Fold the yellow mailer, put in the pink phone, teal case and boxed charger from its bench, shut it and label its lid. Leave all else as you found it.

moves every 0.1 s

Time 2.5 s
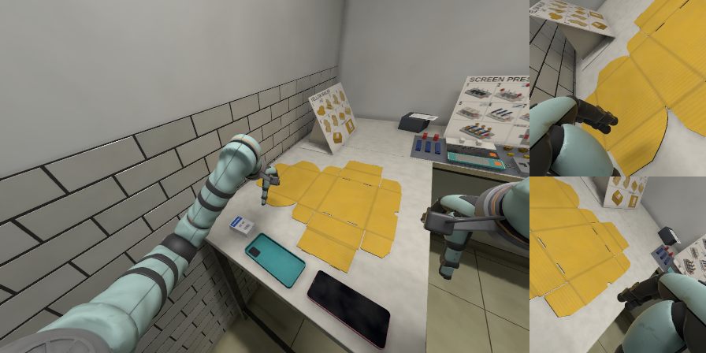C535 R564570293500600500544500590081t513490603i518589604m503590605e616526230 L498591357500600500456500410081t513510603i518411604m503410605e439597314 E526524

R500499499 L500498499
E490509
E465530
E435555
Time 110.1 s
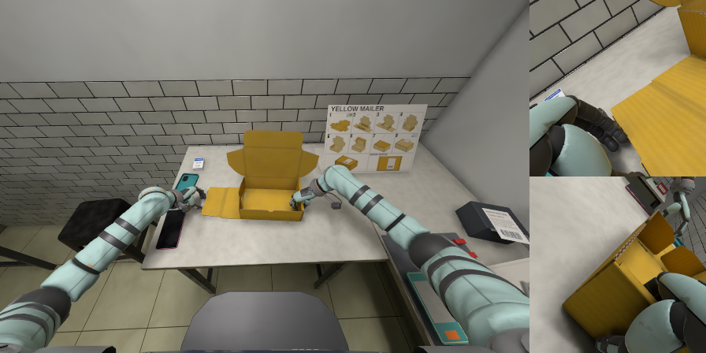C548 R536652342500600501400500505003t513529604i518544604m507544604e597603282 L440652349534594507493510401033t513483604i517438605m503437605e395609256 E500546

L504500498506492482500e507512480
L505500498505491485500
L506499499503492485500
L507497501499494484500i502500501
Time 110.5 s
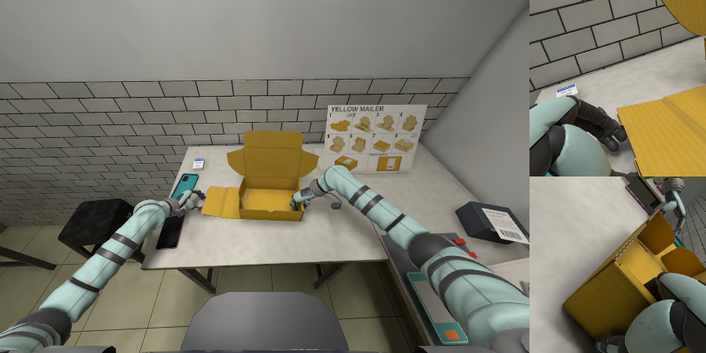C548 R536652342500600501400500505003t513529604i518544604m507544604e597603282 L440652349554582519509516402034t511483604i518436605m503437605e397613249 E500546

L510494504493498481500i502501501
L512493505489501480500
L511496504492502487500t504502501i502503500
Rt505537480i498482490m497491495 L509499502t505502501
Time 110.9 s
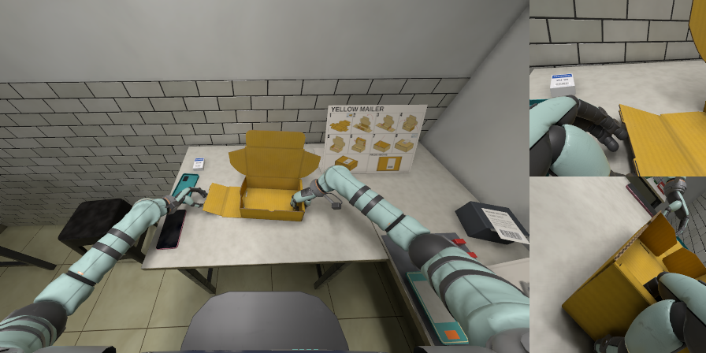C548 R537653342501600501400501505003t513527605i518542603m507542603e597603282 L443648350573568512514503401033t509482604i519435606m503437605e395610252 E500546

Lt506502501i501504500
Lt506502501i500504500
Lt506502501i500505500
L511504501499502500500t507506500i500501500m500497500
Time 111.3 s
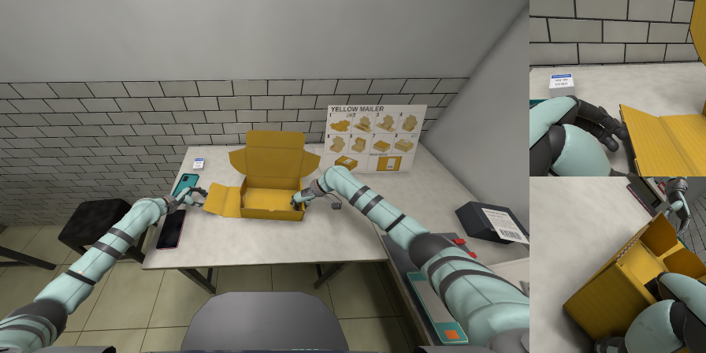C548 R537653342501600501400501505003t512527604i517542603m502542603e597603282 L443648350573567512514503401034t510483605i519436606m503437605e395610252 E500546

L523508502499504500500t507513500i500494500m500491500
L536512502500505500500t508516499i500491500m500490500
L544511498499505501500t509516499i500492500
L549509495497506503500t512515499i501498501
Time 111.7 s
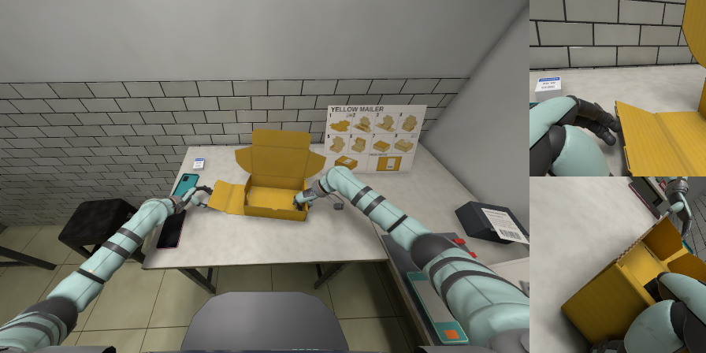C548 R539653343501600501400501505003t513521605i517537601m503537601e598603282 L450649351573567513512506401058t508492604i516414603m503428605e399613254 E500546

R502501503500500500500 L497500504500500500500t513509499i502516503m500502500
Lt499495500i508532510
Rt503538480i499483489m501493496 Lt494491501i502521502
Li501513500
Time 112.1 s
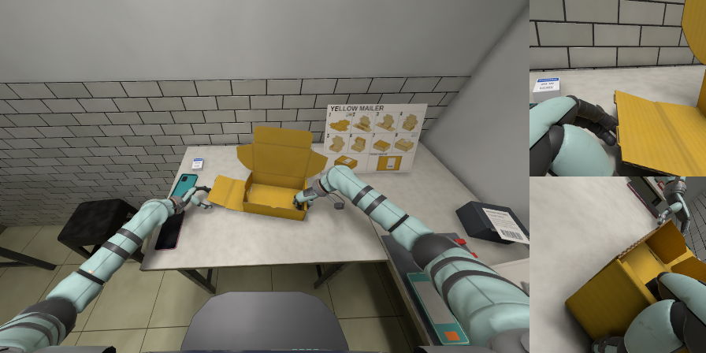C548 R538653342501600501400501505003t514525605i517540603m504540602e597603280 L448649351573567514513507401054t516496604i518430606m503430605e397612252 E500546

hold
R500502498 L502497498499502499500
R500503498 L503493498498506494500t499499500i500501500
R500505498t503538481m498491495 L505491499498508490500i500499500
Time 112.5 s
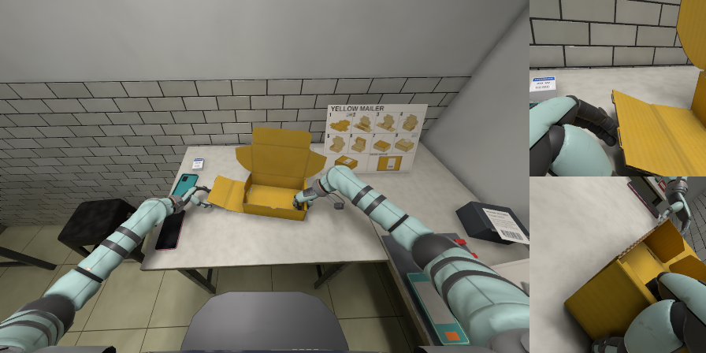C548 R538653342501600501400501505003t514525605i517540603m506540602e597603281 L448648351576564509508504400046t513492605i518437605m503430605e396610254 E500546

R500506498 L507491502499508490500i500497500
R500507498 L509494504500507491500i500496500
R500508499 L511499505500504495500i500496500
Rt504540479i499485491m499494497 L512504506500502498500i500496500
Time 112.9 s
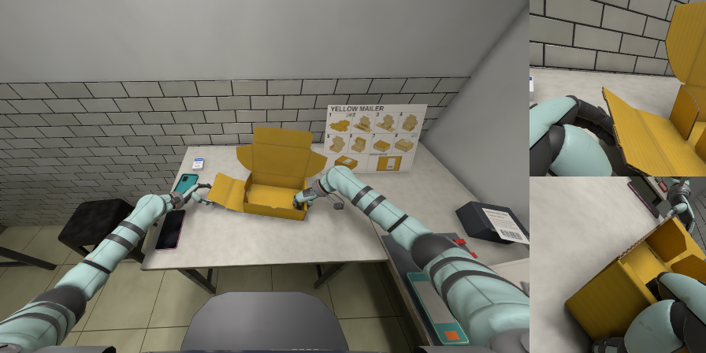C548 R538653342501600501400501505003t514524605i517540602m505539602e597603281 L452646352584554501499503400047t513491605i518434605m503430605e399612258 E500546

L512506506500502499500i501496500
L510506505
L506503503i500498500
R500508498
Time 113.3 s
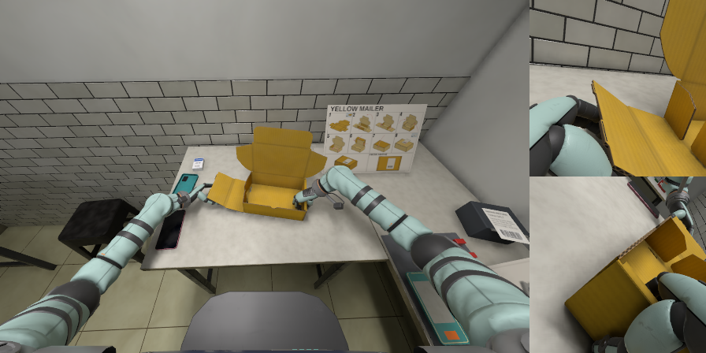C548 R538653342501600501400501505003t514525605i517540602m504539602e597603281 L456648354585553500498503400049t513491605i518430605m503430605e403613261 E500546

hold
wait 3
L499499499
hold
L499498500
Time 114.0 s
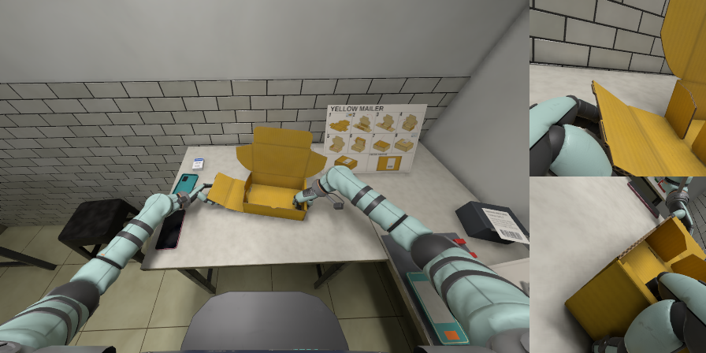C548 R538653342501600501400501505003t514525605i517540602m504539602e597603281 L456648354585553500498503400049t513491605i518430605m503430605e403613261 E500546

hold
hold
L511502499500500502500t500502500i500498500m500498500
L521504498500500504500t500503500i500496500m500497500
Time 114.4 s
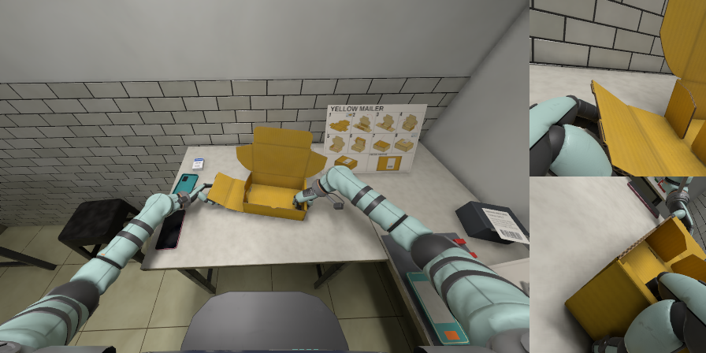C548 R538653342501600501400501505003t514525605i517540602m504539602e597603281 L457649354584554500498503400050t513492605i518429605m503430605e403613261 E500546

L525501499500502508500
L526496500501505513500t500502500i500499500
L520490499503509518500t500502500
L513485498505512521500
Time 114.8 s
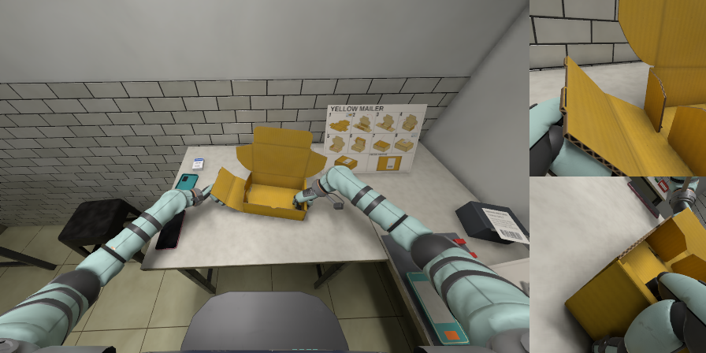C548 R538653342501600501400501505003t514525605i517540602m504539602e597603281 L467648353573569495489504401055t512494605i518426605m503427605e402610267 E500546

L510481497507515522500
L510478496508518521500
L511476495508522518500t500499500i501501500e497482521
L511475495508525515500
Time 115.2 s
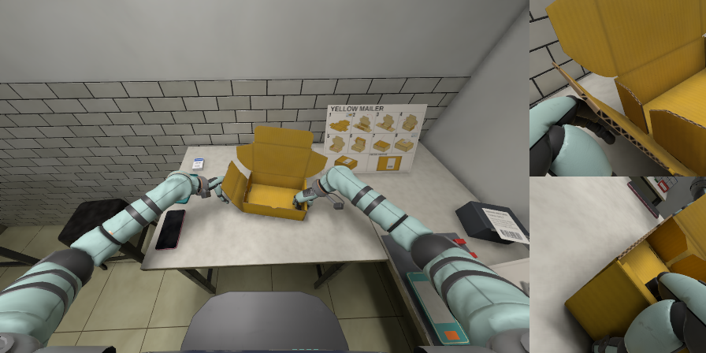C548 R538653342501600501400501505003t514525605i517540602m504539602e597603281 L471640351546588489461509408056t512495605i517427605m503427605e399602275 E500546

L510477495508526512500
L510480495508526510500
L514483493509527509500
L518487492509528508500
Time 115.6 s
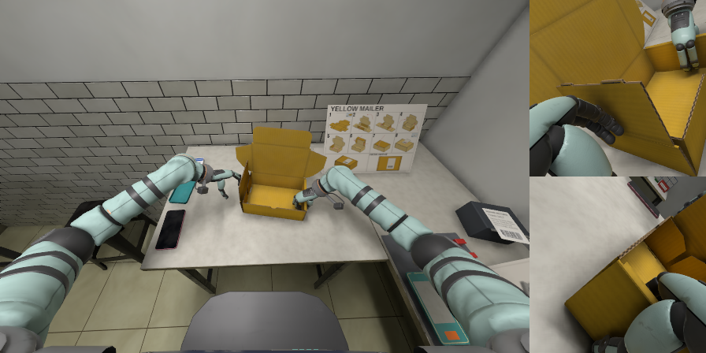C548 R538653342501600501400501505003t514525605i517540602m504540602e597603281 L475632348525596488427510432055t512495605i518428605m503427605e400594283 E500546

L520490493509528507500
L520493494509527507500i501498500
L519498497508527508500i502494500
L518503501506528508500i502492500
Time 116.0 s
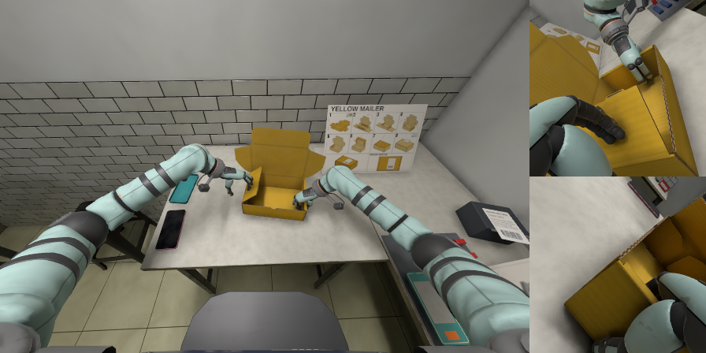C548 R538653342502600501400502505003t514525605i517540602m504540602e597603281 L482629346509599494405507469052t512494605i517432605m503427605e407591291 E500546

R501508499 L517509505505528507500i502491500
L515514505505527506500
L509522505503522503500i501494500
L504526504500516501500i500496500
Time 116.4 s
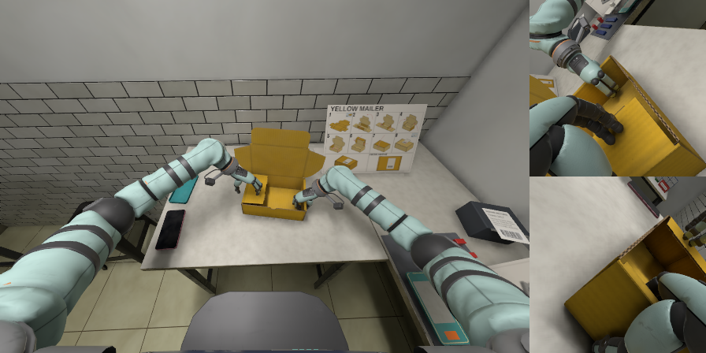C548 R538653342502600501400502505003t514525605i517540602m504540602e597603281 L487635349500600500400500509056t513494605i519424605m503428605e418590298 E500546

L502517502500509501500i499502500
Li499504500m500498500
hold
hold
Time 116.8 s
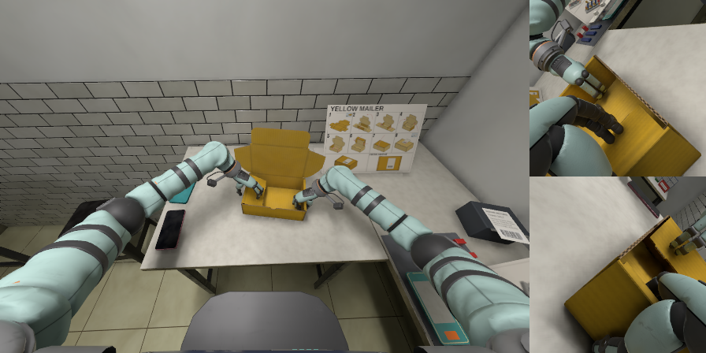C548 R538653342502600501400502505003t514525605i517540602m504540602e597603281 L488639349500600500401500517055t512494605i518426605m503426605e422591299 E500546

hold
R500499500500500500500
hold
L499500500
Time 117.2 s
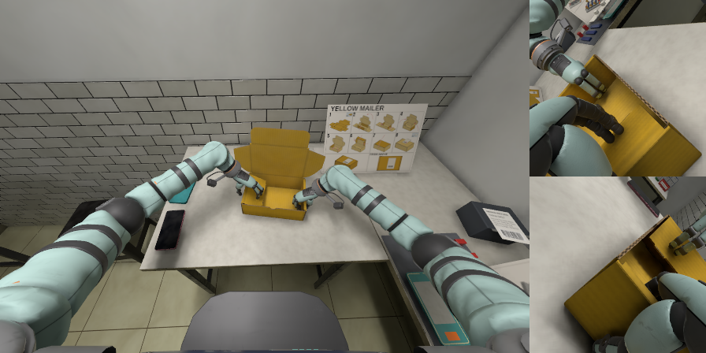C548 R538653342502600501400502505003t514526605i518541603m503541603e597603281 L488640349499600499401500517056t512494605i518427605m503426605e422591298 E500546

Lm500501501
hold
R499498499500500500500
Rt504538480i499483490m501492495
Lm501502500
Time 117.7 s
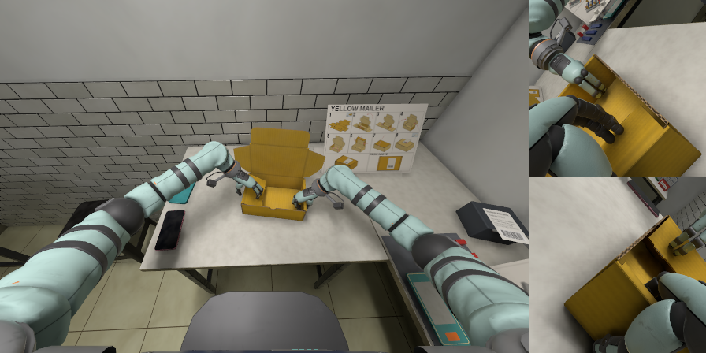C548 R538652342502600501400502505003t513526605i517542603m503541603e597603280 L487640349499600499401500517055t512494605i518427605m503426606e421591298 E500546

hold
Rt502524491i500489495m502495497 L501501498t500496500i500505500m500505500
Rt501504499i500498499m501499500 L504506497500498500500
Rt501499500i501501500m500501500 L505510496t500496500i500505500m500505500
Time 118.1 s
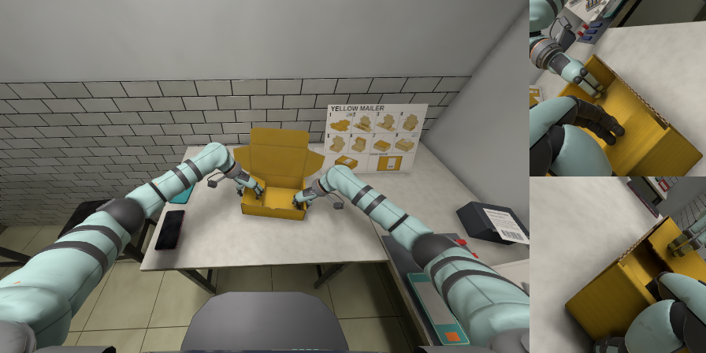C548 R538652342502600501400502505004t512525605i515542603m503542603e597603280 L488641348500600499401500516049t513492605i518430605m504430605e422592297 E500546

R500499499t501499500i502501500m500501500 L502511497500499500500t500496500i500505500m500505500
Rt500499500i501502500m500502500 L498510498t500501500i500505500m500499500
Rt500499499i501503500m500503500 L497510499t500496500i500502500m500501500
R500497499t500495499i501510501m499511501 L497509499t500494500i500503500m500501500
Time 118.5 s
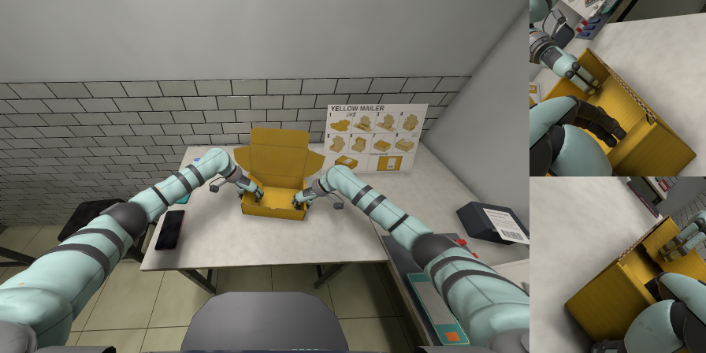C548 R538653342502600501400502505009t513523605i517545603m502544604e597603280 L488646348500600499401500515045t513491605i518435605m503431605e423594296 E500546

R500493498t500492499i501516502m500514501 L497507499t500493500i500503500m500503500
R500483498t500495500m501514501 L497505499t501494499i500505499m500504499
R500465498t500498500i500507501 L497504499t501494499i500505499m500504499
R498453500t500501500 L496504500t500494499i500506499m500504499
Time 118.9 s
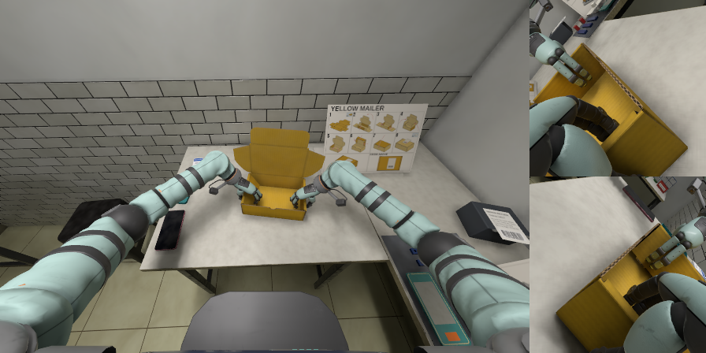C548 R538644341502600501400502505030t513517604i518559605m503559605e600599281 L487648348500600499401500515036t513485604i518438605m504436605e423595296 E500546

R491455503i500501500 L496503500t500494499i500506500m500503500
R480465508500500501500 L496502499t500493499i499506500m500503500
R465481514501501501500 L496502499t500492499i499506499m500504500
R454494519501503500500 L496501500t500492499i500507499m500504500
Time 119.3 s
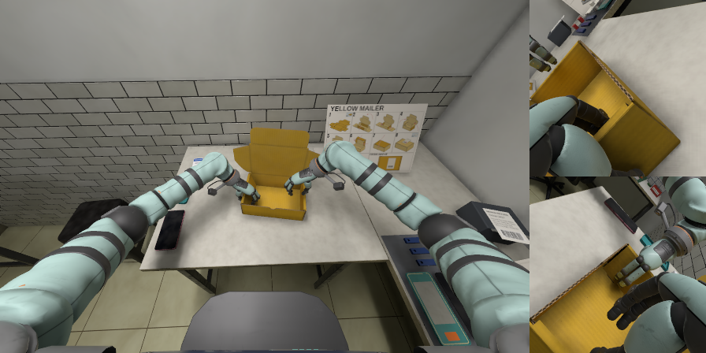C548 R529630345501600502400501506030t513518604i518560605m503560605e597593289 L486650348500600499401500515026t513480603i517442605m504440604e422596295 E500546

R450498520502503500500 L496499500t501491499i500508499m500504500
R449498520503503501500 L496499500t501491498i500509498m500504499
R450498520503503501500 L496499499t501489498i499511498m500505499
R450498520502503500500 L496499499t501487497i499512497m500506499
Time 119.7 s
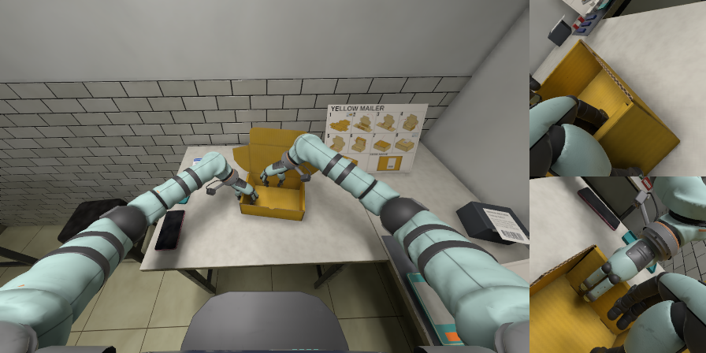C548 R508630355501600504401501510030t513518604i518560605m503560605e578591299 L485649348500600499401500515024t513479604i518443605m504442605e422596295 E500546

R450499520503503500500 L497499499t501486497
R458499517 L497499500t501484496i500512497m500506499
R477499508 Lt502483495i500513496m500506498
hold
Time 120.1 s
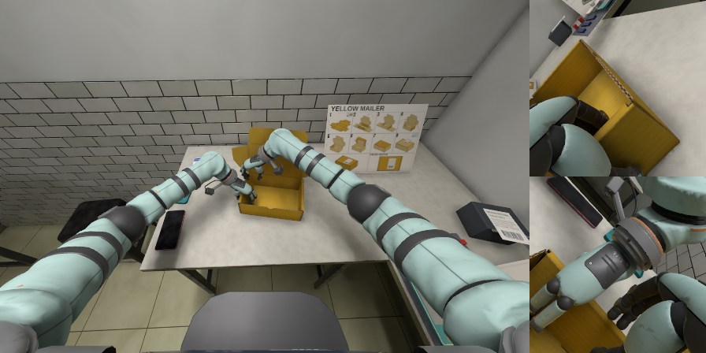C548 R491630362501600506401501513030t513518604i518560605m503560605e562587303 L484649348500600499401500515022t512478604i518444605m503443605e422595295 E500546

R501499499501501501500 Lt502481494i500514495m500507497
hold
Lt502479493i499515495
hold
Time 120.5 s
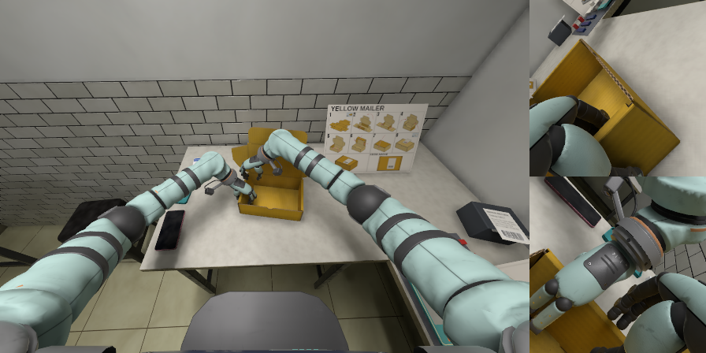C548 R491630362501600506401500514030t513518604i518560605m503560605e561587303 L484649348500600499401500515021t512478604i518445605m503444604e421595295 E500546

Lt502477492i499516495m501507498
R502498499
R502498500 Lt503476491i499517494m500508497
Lt503475490i499518493
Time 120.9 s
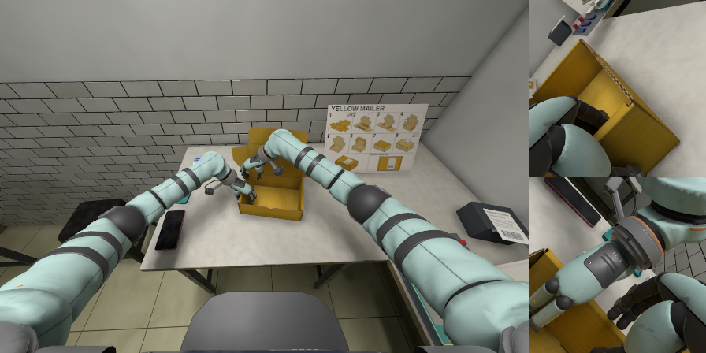C548 R491630362501600507401500514030t513518604i518560605m503560605e562587303 L484649348500600499401500515020t512478604i518446605m504445605e422595295 E500546

Lt503474489m500508496
Lt503472488i500520492m501510496
hold
Lt503475489i498518492m500509497
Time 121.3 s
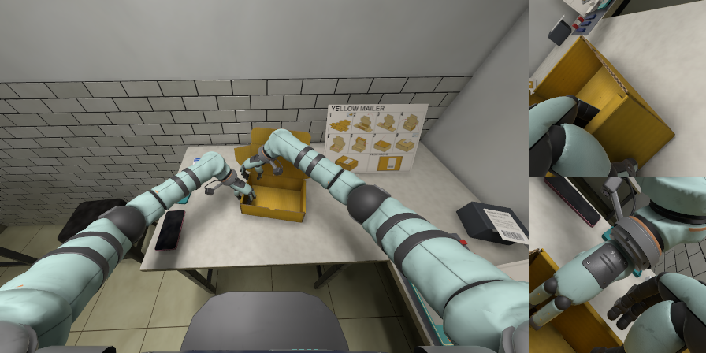C548 R491630362501600507401500514030t513518604i518560605m503560605e562587303 L484650348500600499401500515004t513468601i521453603m504451602e422596295 E500546

Lt502478490i496516493m500507498
Lt503477490i496517493m500508498
Lt504475489i497518492m500509497
Lt506473486i501520490m500511495
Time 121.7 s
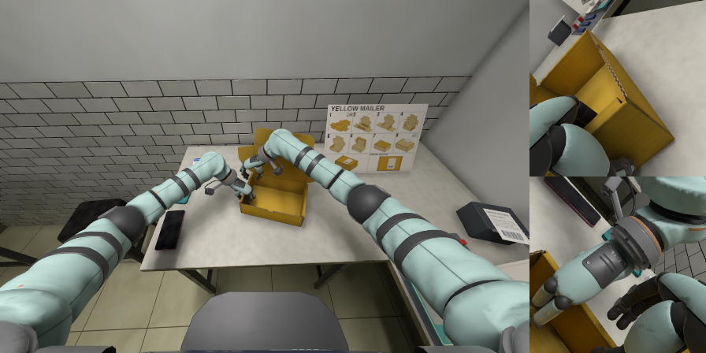C548 R491630362501600507401500514030t513518604i518560605m503560605e562587303 L484650348500600499401500515004t511469602i516453604m504451604e422596295 E500546

Lt507472486i501521490m500512495
hold
hold
Lt507470484
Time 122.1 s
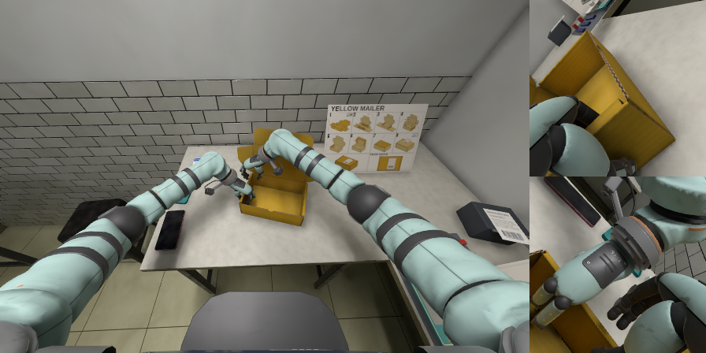C548 R491630362501600507401500514030t513518604i518560605m503560605e561587303 L484650348500600499401500515004t511469603i516454604m502452604e422596295 E500546

L501497498
L501497497
hold
Li500520489m502512493
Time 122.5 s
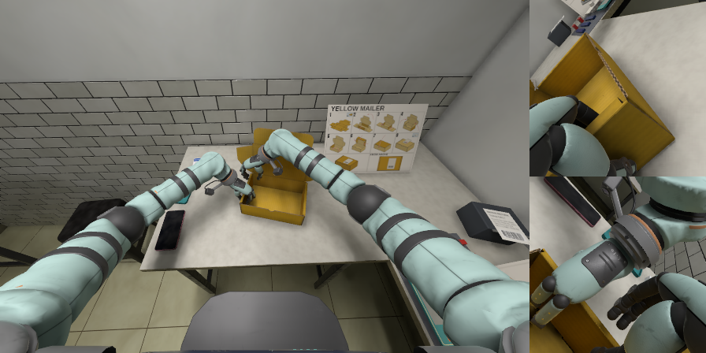C548 R491630362501600507401500514030t513518604i518560605m503560605e562587303 L484649348500600499401500515003t511469603i517454604m502453604e421596294 E500546

hold
hold
R502504498500505500500 L501498500501504506500t505475489i500516492m502510495
R503510498500509500500 L501499500502508511500t505478491i500514493m502509495
R503510498500506500500 L501499500502506508500t504481493i500512495m502508496
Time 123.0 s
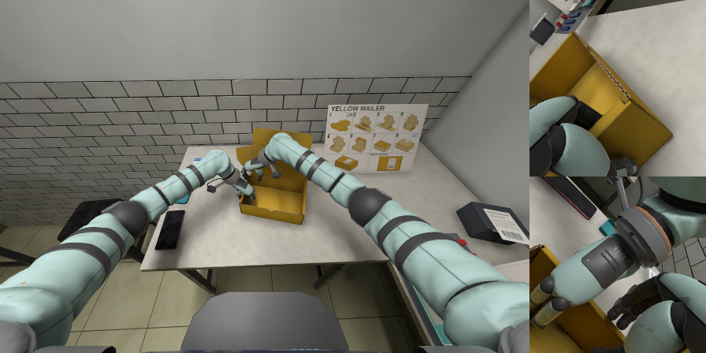C548 R492633362501600506402500521030t513518604i518560605m503560605e563589302 L484649348490600501403490522004t513471604i520455604m503454603e424594297 E500546

R502506498 L501499500t503482493m502507496
R501504498 L500500499t501483493i496510495m501505497
R501506498 Lt501484494i499509496
R501508498 L500501499
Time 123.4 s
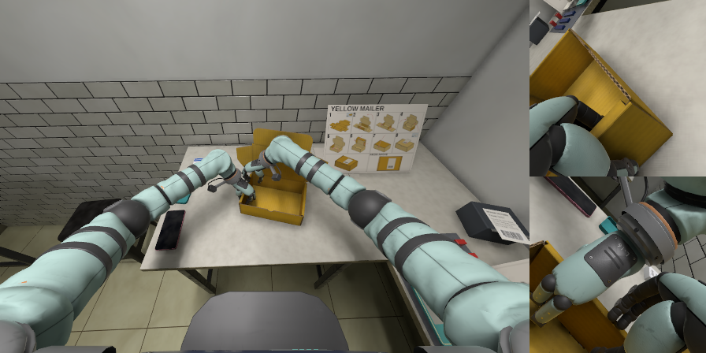C548 R492634362500600507402499522030t513518604i517559604m503560605e563590302 L484650349489599502403489522004t512471604i516454604m504453603e425593298 E500546

R502510498 Lt502485495i501509496
R502512498i501502501 L500501500
R503514498i501503502 L500502500t502486495
R504514498
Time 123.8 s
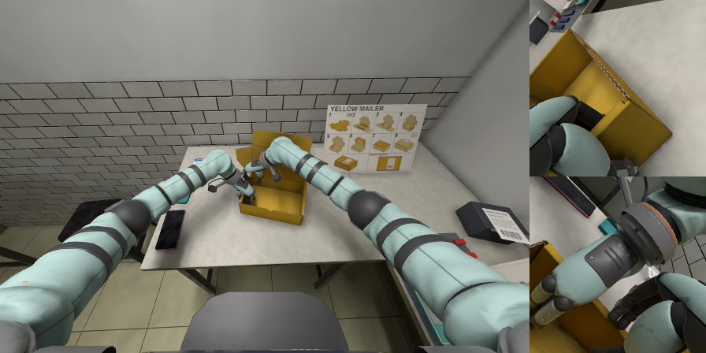C548 R492635363499600507403497522029t513518604i517558604m503560605e562591302 L483650349489599502403489522005t512471604i518454604m503453603e425593298 E500546

R506513498i502504503m500501501 Li499508497
Ri502505503
hold
hold
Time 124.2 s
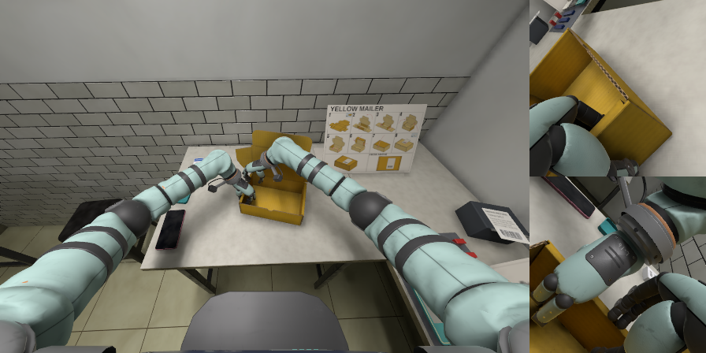C548 R492634363498600507403497522031t513518604i517560606m503561606e563591302 L483650350489599502403489522005t512471604i517454605m503453603e425593299 E500546

Ri502503501
Rm500499500 L500500501
hold
Ri503503501
hold
R502513498t500498500i503505501m500502499 Lt501489496i500507497
R502505496t500493500i503511501m500508500 Lt500495499i500503499m500502499
R501495493t500487500i503519500m500513500 Lt500501500i500499500m500499500
